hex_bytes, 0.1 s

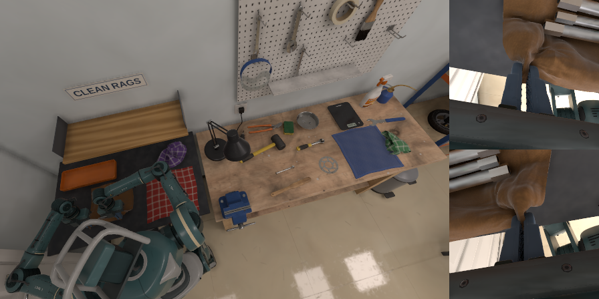R -619 1144 215, 4 96 -27, 97 3 25, 3. L -778 1146 174, 9 96 -26, 97 -2 24, 7. Base. Camera 1218, -4 88 47, 100 4 0

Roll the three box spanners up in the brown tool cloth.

86A7FD7D080F781802FDC8738027C67F477C801F06800800800
